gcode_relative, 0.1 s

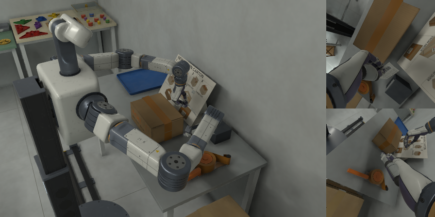R 466 -331 231, 8 -18 -98, 12 98 -17, 30, tips 56 104 75, 27 143 97, 4 153 102, -17 145 97, -40 123 85. L 619 -8 214, 55 -24 -80, 71 -36 60, 0, tips 16 -42 124, 21 -53 125, 4 -52 125, -12 -47 122, -27 -49 110. Base. Camera -204 -1062 1154, 44 68 -59, 84 -54 0

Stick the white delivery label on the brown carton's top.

T1 G91 G1 X6.3 Y17.2 Z-4.0 A-0.7 B1.3 C1.1 S30.1
T2 G91 G1 X-5.5 Y14.0 Z5.6 A-5.3 B3.3 C-4.8 S0.4
